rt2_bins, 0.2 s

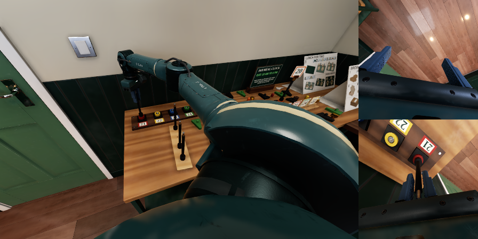R 620 -395 157, 0 1 -100, -27 96 0, 19. L 291 439 221, 0 0 -100, -12 99 0, 110. Base. Head -53 40. Camera 81 -68 503, 46 -61 -64, -80 -60 0

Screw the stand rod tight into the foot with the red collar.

0 128 127 127 128 128 213 211 128 128 128 128 128 128 0 128 128 128 128 128
